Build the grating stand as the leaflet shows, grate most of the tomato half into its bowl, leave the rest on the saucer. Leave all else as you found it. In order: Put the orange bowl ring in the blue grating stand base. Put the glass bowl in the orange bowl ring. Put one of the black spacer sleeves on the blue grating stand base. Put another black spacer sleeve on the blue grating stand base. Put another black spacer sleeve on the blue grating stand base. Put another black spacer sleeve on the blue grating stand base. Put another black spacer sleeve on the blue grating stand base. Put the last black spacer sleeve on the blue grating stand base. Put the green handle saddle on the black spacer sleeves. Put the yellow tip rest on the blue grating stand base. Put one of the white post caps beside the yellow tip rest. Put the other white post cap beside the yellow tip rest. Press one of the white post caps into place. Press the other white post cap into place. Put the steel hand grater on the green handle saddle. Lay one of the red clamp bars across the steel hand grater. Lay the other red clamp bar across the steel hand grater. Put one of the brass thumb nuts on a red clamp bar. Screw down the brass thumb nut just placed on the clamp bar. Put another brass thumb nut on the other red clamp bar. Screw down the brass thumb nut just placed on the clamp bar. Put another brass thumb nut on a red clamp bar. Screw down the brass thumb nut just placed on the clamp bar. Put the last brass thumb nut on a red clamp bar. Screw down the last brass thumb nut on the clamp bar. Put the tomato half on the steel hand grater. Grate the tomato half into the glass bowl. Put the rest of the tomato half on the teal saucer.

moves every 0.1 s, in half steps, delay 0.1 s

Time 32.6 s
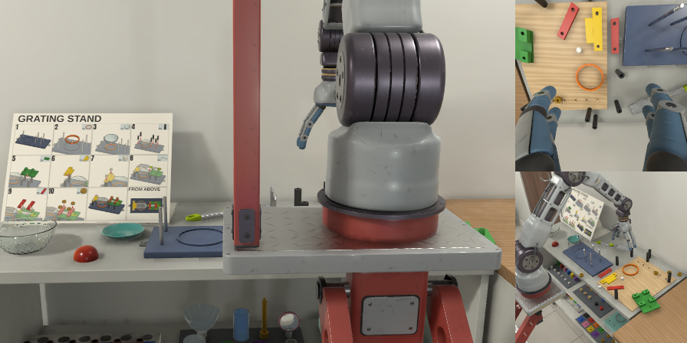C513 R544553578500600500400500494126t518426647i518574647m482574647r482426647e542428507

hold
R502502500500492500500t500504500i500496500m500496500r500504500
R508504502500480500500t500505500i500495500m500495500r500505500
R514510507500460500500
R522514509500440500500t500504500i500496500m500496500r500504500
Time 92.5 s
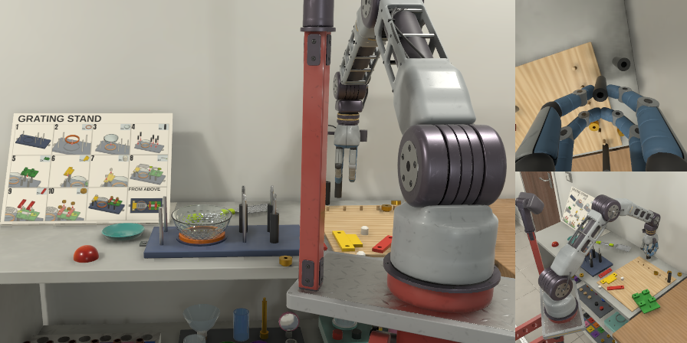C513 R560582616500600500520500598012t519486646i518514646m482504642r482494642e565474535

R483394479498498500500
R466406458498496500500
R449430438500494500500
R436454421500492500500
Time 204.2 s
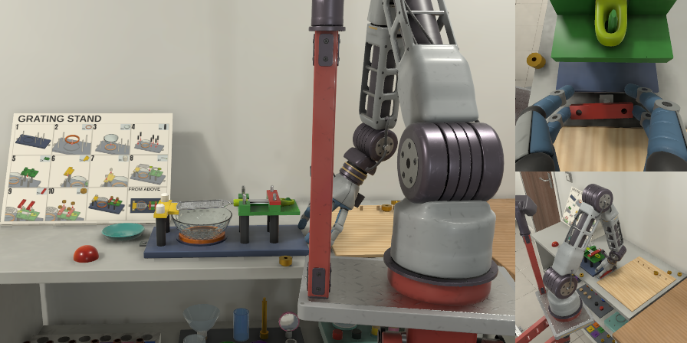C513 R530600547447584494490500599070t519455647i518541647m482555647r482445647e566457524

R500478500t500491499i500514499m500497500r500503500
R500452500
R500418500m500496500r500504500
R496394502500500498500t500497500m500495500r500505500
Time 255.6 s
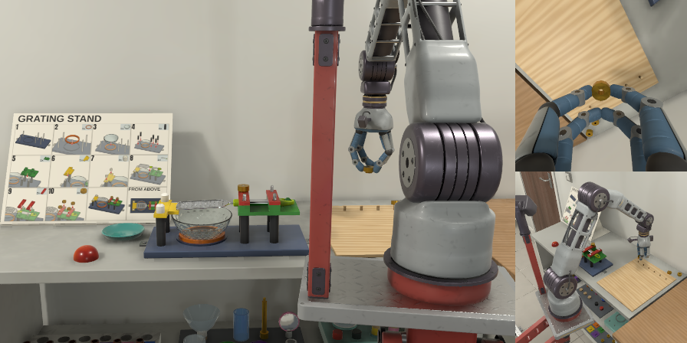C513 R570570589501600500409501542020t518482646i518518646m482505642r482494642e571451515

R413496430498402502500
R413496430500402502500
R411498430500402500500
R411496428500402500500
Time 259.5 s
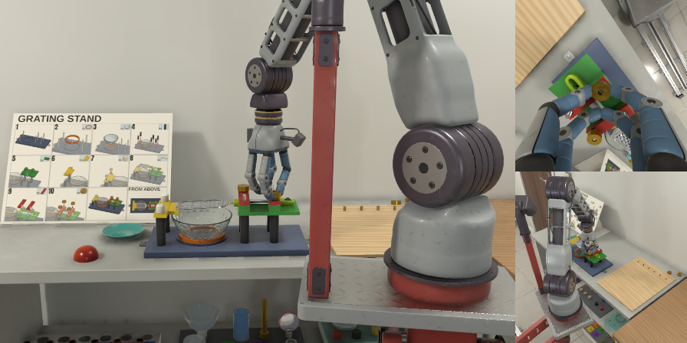C513 R506574543501600500426500433020t518482646i518518646m482505642r482494642e545443491

R518500507500622500500
R518500503500622500500
R518500499500622500500
R518500495500622500500
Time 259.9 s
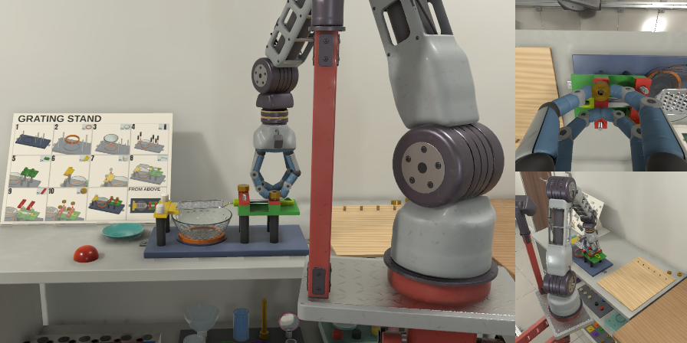C513 R509574544501600500400501501020t518482646i518518646m482505642r482494642e546443492

R516500493500622500500
R515500489500622500500
R513500487500622500500
R509500484500622500500
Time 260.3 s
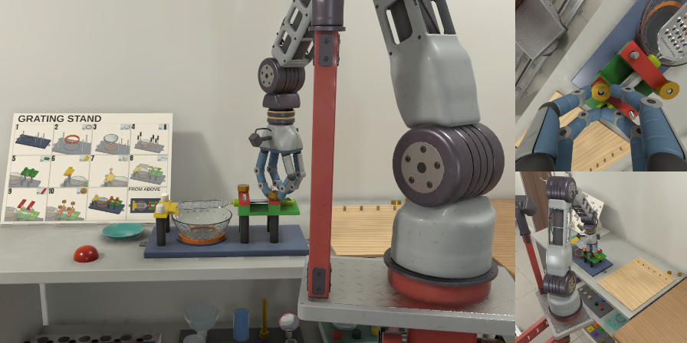C513 R512574542501600499434501575020t518482646i518518646m482505642r482494642e548442490

R505500482500622500500
R501500482500622500500
R497500482500622500500
R495500482500622500500
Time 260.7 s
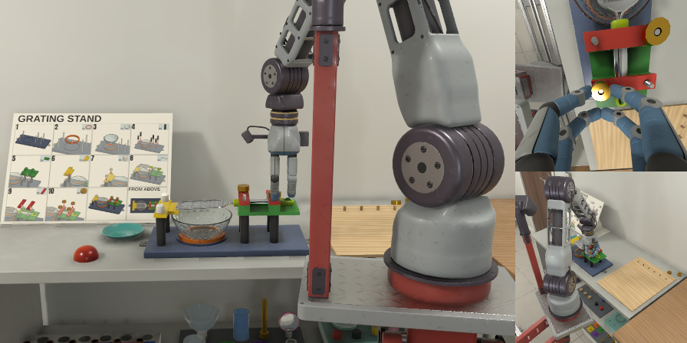C513 R513574538500600499524501597020t518482646i518518646m482505642r482494642e549441488

R491500484500622500500
R487500487500622500500
R484500489500622500500
R482500493500622500500
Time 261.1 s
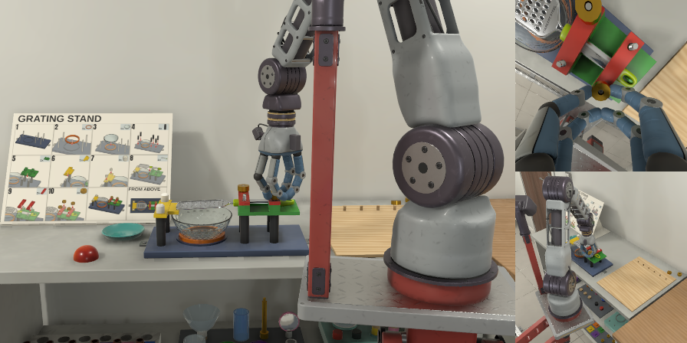C513 R511574535500600499583500556020t518482646i518518646m482505642r482494642e549440487

R482500497500622500500
R482500501500622500500
R482500505500622500500t501517493i499477491
R484500507500614500500
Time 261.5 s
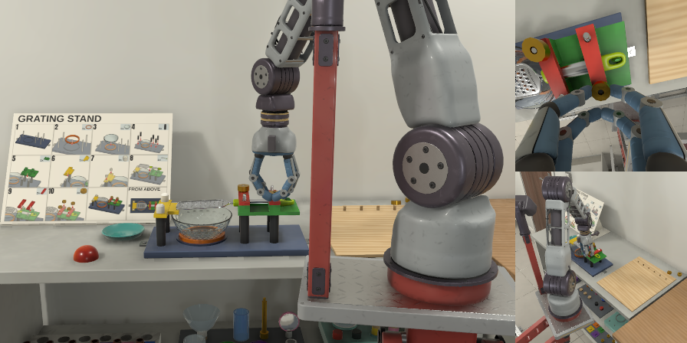C513 R507574535500600500597500475020t518482646i518518646m482505642r482494642e547441487

R490500506500574500500
R498500502500532500500
hold
hold
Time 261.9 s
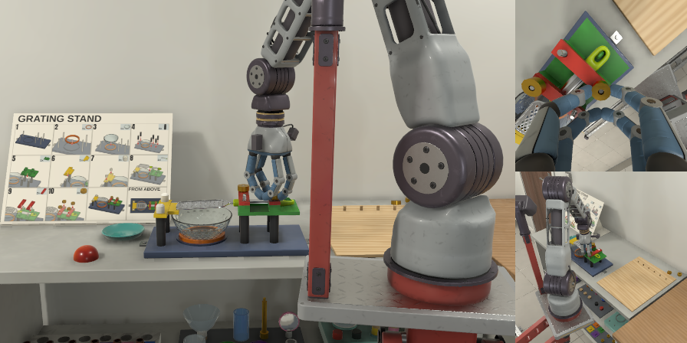C513 R506574536500600500577500436020t519482646i518518646m482505642r482494642e546441487

R502500500500498500500t500513495i500482494m500493497r500507497
R502500500500496500500t500504498i500494498m500497499r500503499
Rt500499500i500501500m500501500r500499500
R502500500500490498500
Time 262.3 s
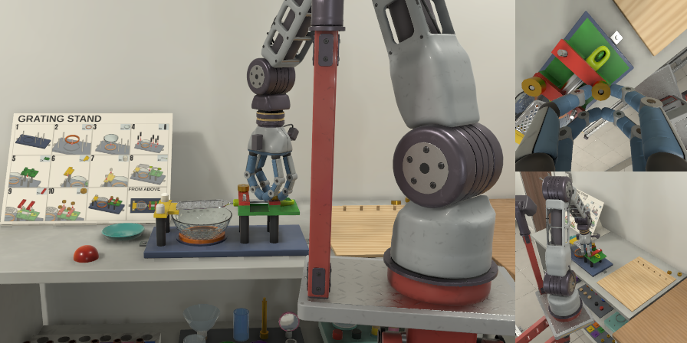C513 R506574536500600500578500437022t519481646i518519647m482506642r482493642e546441487

R502500502500452500500i500501500r500499500
R504500504500408500500t500499500m500501500r500499500
R504500506500384500500t500497500i500502500m500503500r500497500
R502500506500380500500t500494500i500503499m500511502r500490502
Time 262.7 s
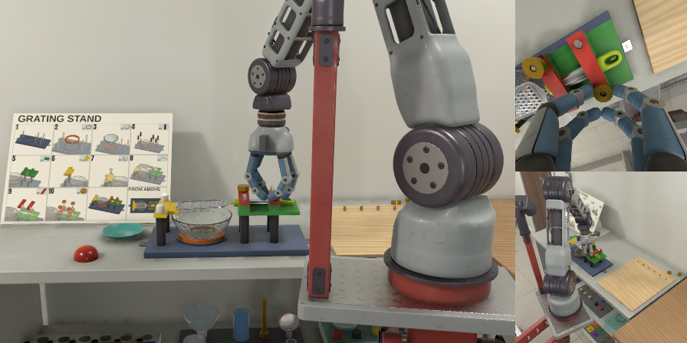C513 R506574536501600500596499473027t519480646i518524648m482508642r482492642e546441487

R502500506500380500500i500502499m500513503r500487503
R502498506500378500500i500500498m500513503r500487503
R504498506500378500500m500509502r500491502
R504500506500378500500i500499500m500506502
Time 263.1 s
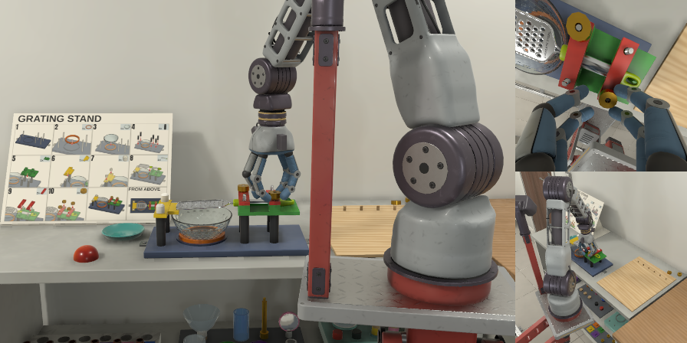C513 R507574537501600500584499554036t519475646i518527646m482520645r482479645e546441488

R504500504500380500500r500497501
R504500504500380500500i500499501
R506498504500380500500i500499500
R504500506500380500500
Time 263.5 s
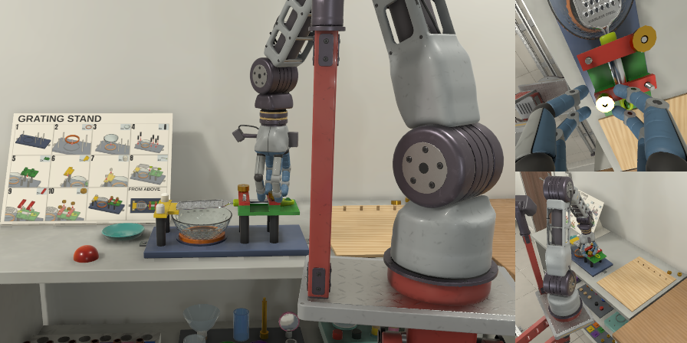C513 R508574538501600500516500599035t519475646i518526647m482525647r482476646e547441488

R504498504500380500500
R504500504500380500500
R504500502500378500500
R500500502498378500500
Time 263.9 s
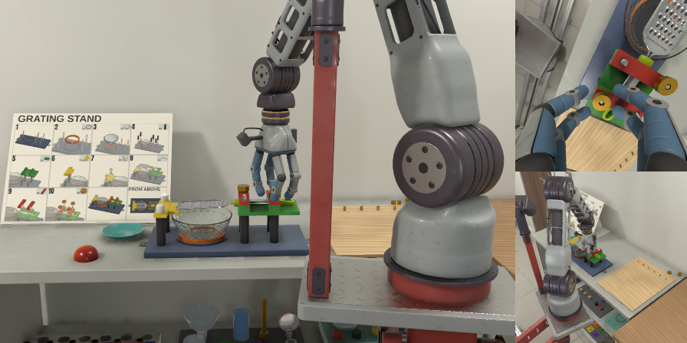C513 R509574539500600500429500571035t519475646i518525646m482525647r482476646e547441489

R500500500500380500500
R500500500500380500500
R500500500500380500500
R498500500500380500500
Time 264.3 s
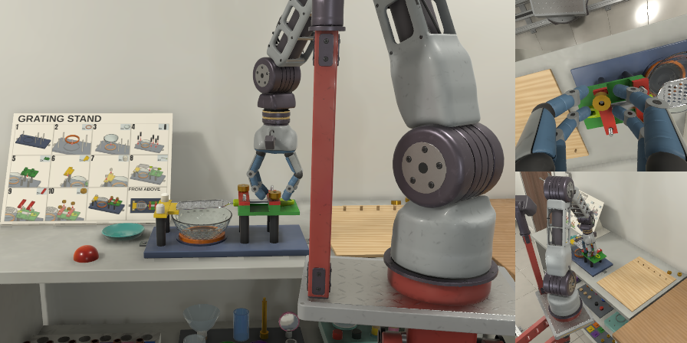C513 R509573539500600500400500505035t519475646i518525646m482525647r482476646e547441489

R500500500500380500500
R500500500500378500500
R500500500500378500500
R500500500500380500500
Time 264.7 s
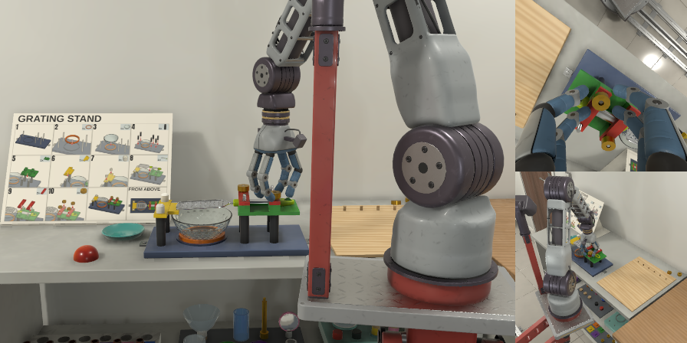C513 R509573539500600499430500429035t519475646i518525646m482525647r482476646e547441489

R500500500500380500500
R500500500500380500500
R500500500500380500500
R500500500500386500500
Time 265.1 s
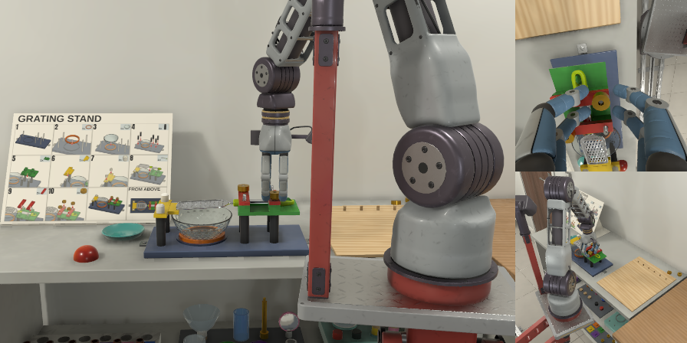C513 R509573539501600499506499400035t519475646i518525646m482525647r482476646e547441489

R500500500500426500500
R500500500500470500500
hold
hold
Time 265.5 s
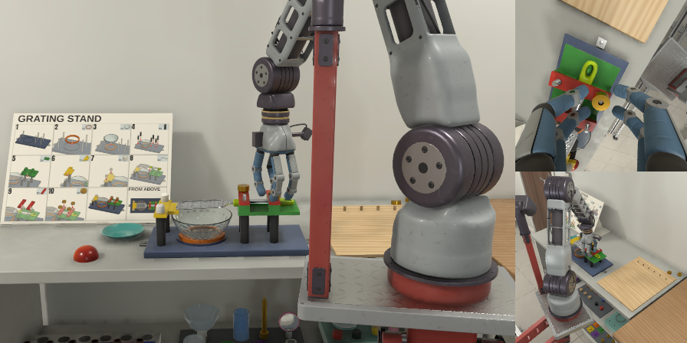C513 R509573539501600499547499412035t519475646i518525646m482525647r482476646e547441489

Rt500501500i500499500m500498500r500501500
R500500500500502500500t500504500i500495500m500495500r500505500
Rm500495500
R500500500500504500500t500504500m500495500
Rt500504500i500495500m500495500r500505500
R500500500500504500500t500504500m500495500
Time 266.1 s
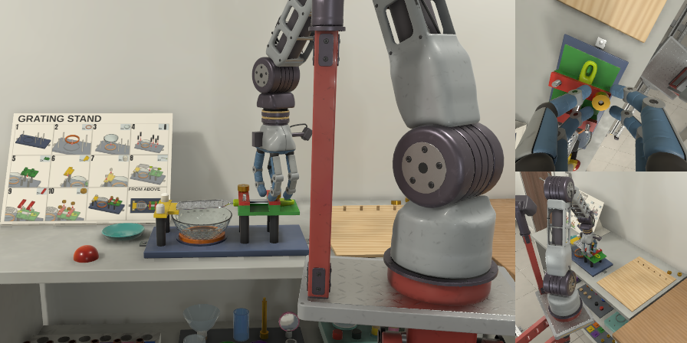C513 R509573539501600499545499411024t519480646i518520646m482519647r482481646e547441489

Rt500504500i500495500m500495500r500505500
R500500500500504500500t500504500i500495500m500495500r500505500
Rt500504500i500495500m500495500r500505500
Rt500504500i500495500m500495500r500505500
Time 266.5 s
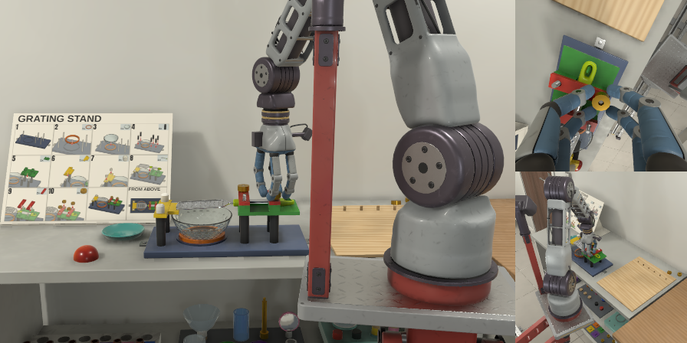C513 R509573539501600499543499410015t519484646i518515646m482514647r482486646e547441489

R500500500500502500500t500504500i500495500m500495500r500505500
R500500500500512500500t500504500i500495500m500495500r500505500
R500500500500550500500t500504500i500495500m500494500r500505500
R500500500500590500500t500504500i500495500r500505500
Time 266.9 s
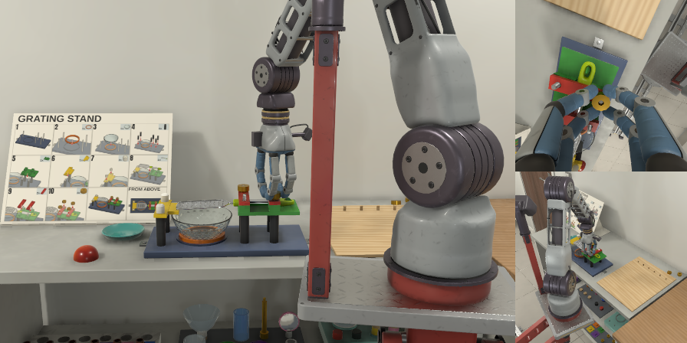C513 R509573539501600499538499407005t519489646i518510647m482509647r482491647e547441489

R500500500500614500500t500504500i500495500m500498499r500505500
R500500500500620500500t500504500m500499499
R500500500500622500500t500502499i500495498m500492497r500506498
R500502500500622500500t500507496i500489494m500484493r500512494
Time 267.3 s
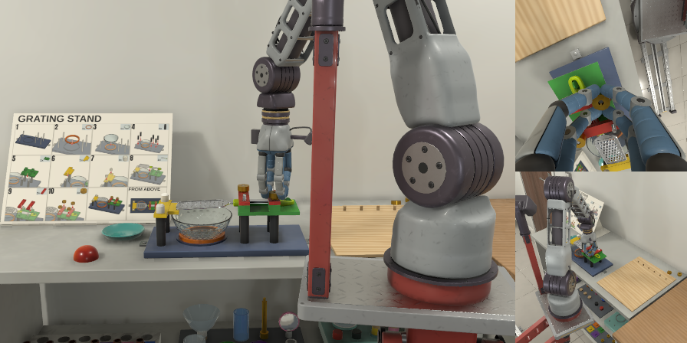C513 R509573539500600499462500408000t519492647i518507647m482508647r482494648e547441489

R500502500500620500500t500511494i500482490m500478489r500518490
R500500500500620500500
R500500500500620500500t500511494i500483491r500518490
R500500500500622500500m500480490
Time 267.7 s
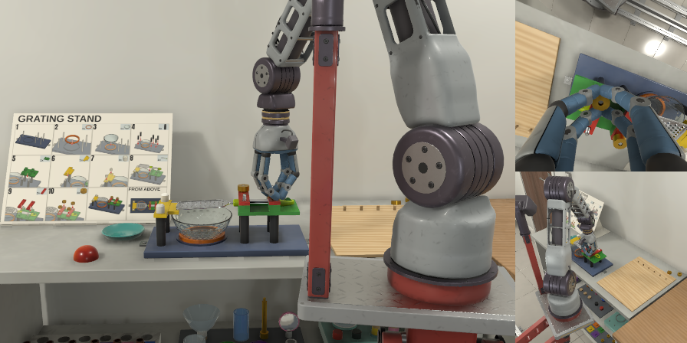C513 R508574539500600500406500467000t519493646i518505646m482506647r482495646e547441489

R500500500500622500500t499511495
R500500500500622500500
R502500500498620500500
R502500500498620500500
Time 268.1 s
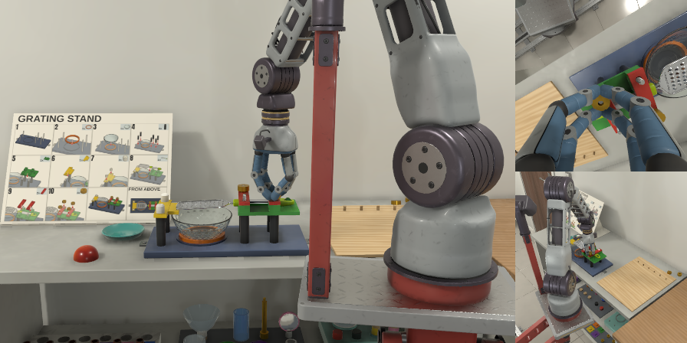C513 R508574539500600500413500549000t519493646i518505646m482506647r482495646e547441489

R500500500500620500500t500511495
R500500500500622500500
R500500498500622500500
R500500500500622500500
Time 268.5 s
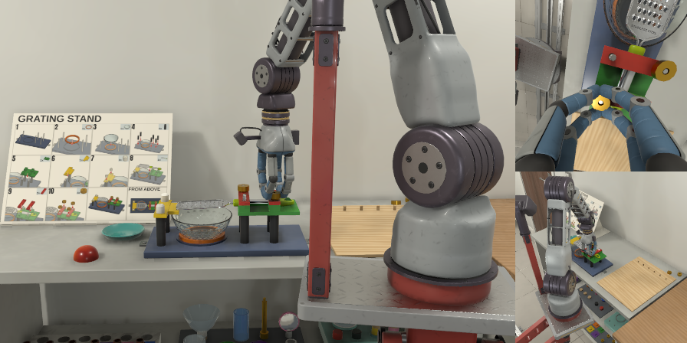C513 R509574539500600500489500599000t519493646i518505646m482506647r482495646e547441489

R500500500500620500500
R500500500500620500500
R500500498500620500500
R500500500500622500500
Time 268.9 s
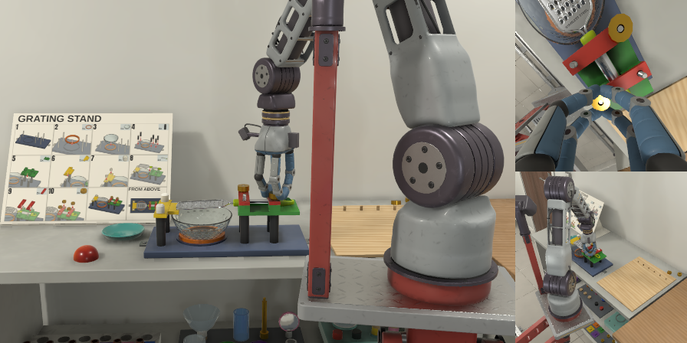C513 R509574539500600500558500582000t519493646i518505646m482506647r482495646e547441489

R500500500500622500500
R500500500500622500500
R500500500500620500500
R500500500500620500500
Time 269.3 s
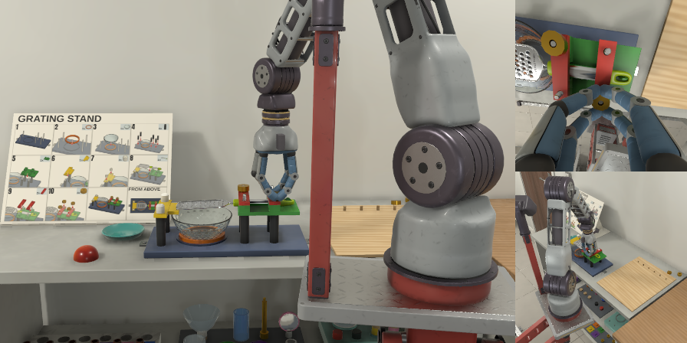C513 R509574539500600500600500501000t519493646i518505646m482506647r482495646e547441489

R500500500500620500500
R500500500500614500500
R500500500500574500500
R500500500500532500500
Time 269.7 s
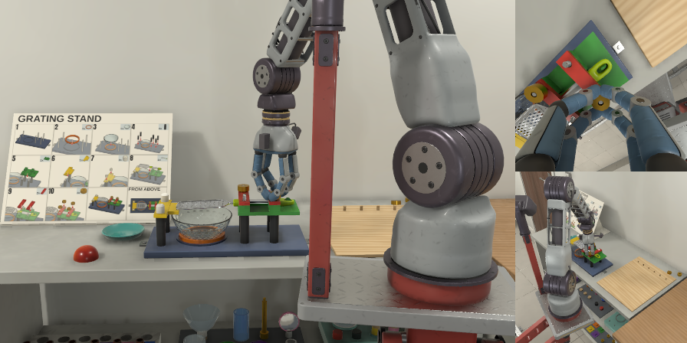C513 R509574539500600500577500437000t519493646i518505646m482506647r482495646e547441489

hold
hold
R500500500500498500500t499508497i500489495m500486493r500512494
R500500500500490500500t500502499i500497499m500496498r500503498
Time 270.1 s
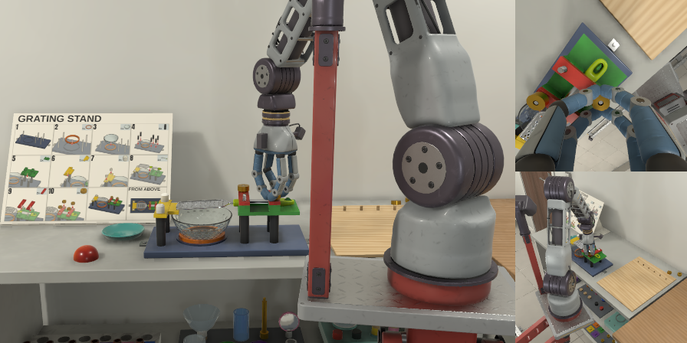C513 R509574539500600500573500432000t519493646i518505646m482506647r482495646e547441489

R500500500500450500500t500497501i500504501m500503500r500497500
R500500500500408500500t500493501i500507501m500506500r500494500
R500500500500384500500t499490500i500510500m500510500r500491500
R500500500500380500500t499490500i500510500m500510500r500491500
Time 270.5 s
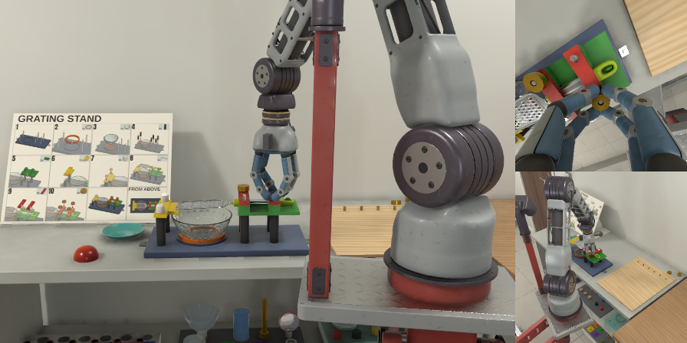C513 R509574539500600500595500468005t519489647i518510647m482509647r482490647e547441489

R500500500500378500500t500495500i500506500r500494500
R500500500500378500500t500499500i500502500m500503500r500498500
R500500500500378500500t500502500
R500500500500378500500m500499500
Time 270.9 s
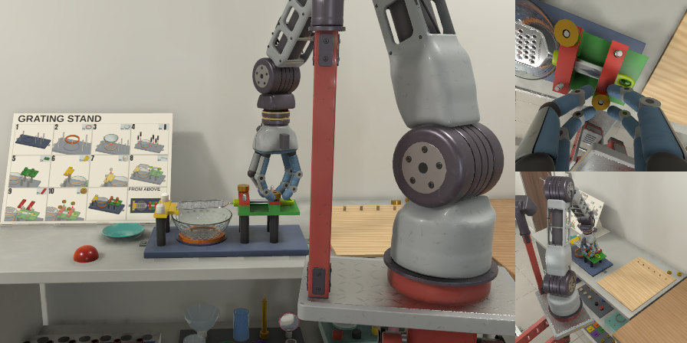C513 R509574539501600499587500550018t518482647i518517647m482517647r482483647e547441489

R500500500500378500500
R500500500500378500500
R500500500500378500500
R500500500500378500500
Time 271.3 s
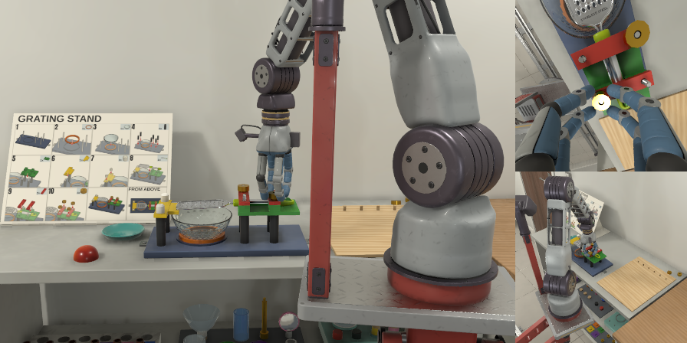C513 R509574539501600500520500598017t518484647i518516647m482516647r482484647e547441489

R500500500500378500500
R500500500500378500500
R500500500500378500500
R500500500500378500500
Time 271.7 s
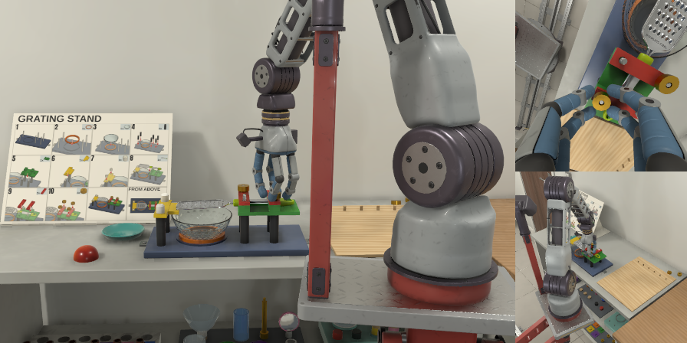C513 R509574539501600500439500580017t518484647i518516647m482516647r482484647e547441489

R500500500500378500500
R500500500498378500500
R500500500498378500500
R500500502500380500500
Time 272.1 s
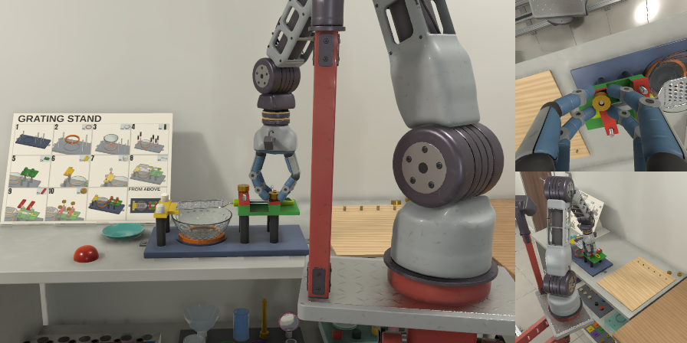C513 R509574539501600499400501507017t518484647i518516647m482516647r482484647e547441489

R500500500500380500500
R500500500500378500500
R498500500500378500500
R500500500500378500500
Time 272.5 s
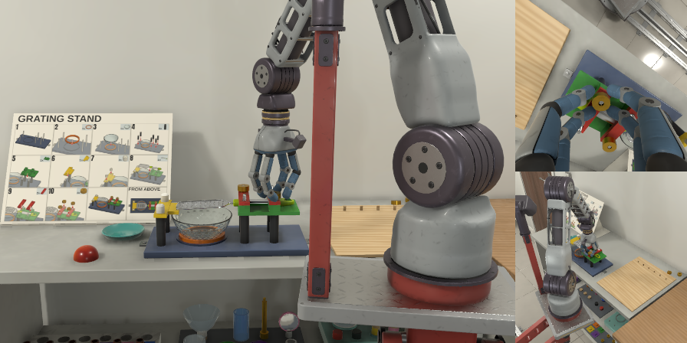C513 R509574539501600499436500423017t518484647i518516647m482516647r482484647e547441489

R500500500500378500500
R500500500500378500500
R500500500500378500500
R500500500500386500500
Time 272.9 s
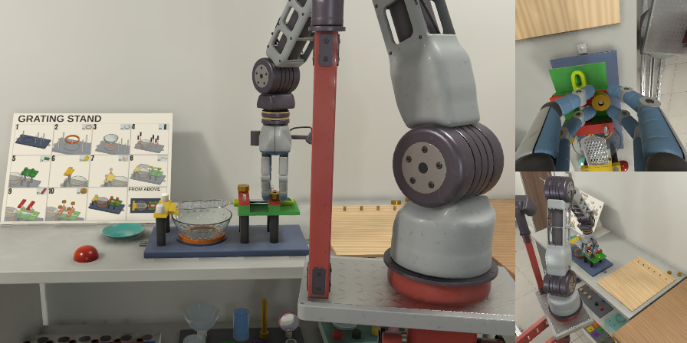C513 R509574539501600500505499400016t518484647i518516647m482516647r482484647e547441489

R500500500500426500500
R500500500500468500500
hold
hold
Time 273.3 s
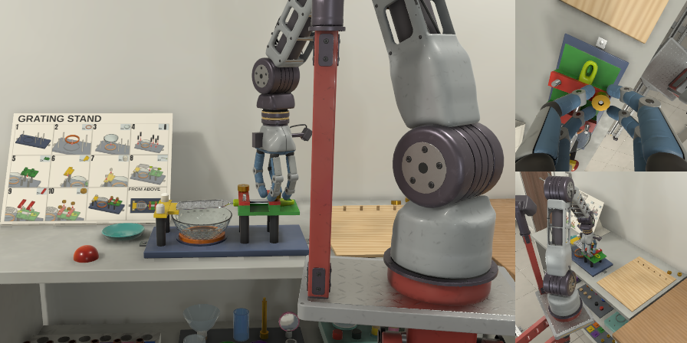C513 R509574539501600500548499412016t518484647i518516647m482516647r482484647e547441489

R500500500500502500500t500502500i500498500m500498500r500502500
R500500500500504500500t500505500i500495500m500495500r500505500
Ri500495500
R500500500500504500500t500505500i500495500m500495500r500505500
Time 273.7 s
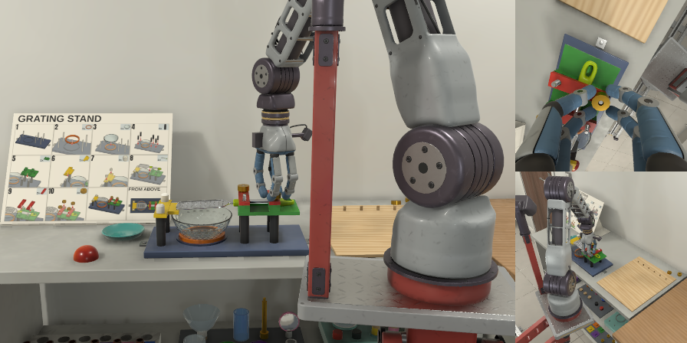C513 R509574539501600500546499411011t518487647i518514647m482514647r482486647e547441489

Rt500505500i500495500m500495500r500505500
R500500500500510500500t500505500i500495500m500495500r500505500
R500500500500548500500t500505500i500495500m500499500r500505500
R500500500500592500500t500501499i500499499m500498499r500502499
